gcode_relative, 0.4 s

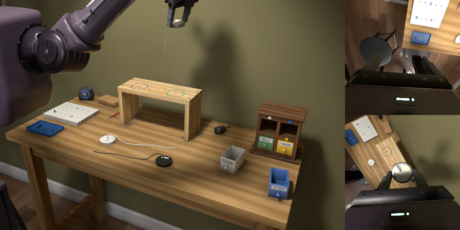R 540 -337 454, 32 31 -90, 86 -49 14, 58. L 338 312 326, 0 0 -100, 0 -100 0, 110. Camera -530 -768 646, 83 35 -44, 39 -92 1

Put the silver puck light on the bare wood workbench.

T1 G91 G1 X-11.8 Y-92.3 Z-6.8 A-0.2 B2.6 C-1.1 S48.4
T2 G91 G1 X0.0 Y-0.3 Z0.1
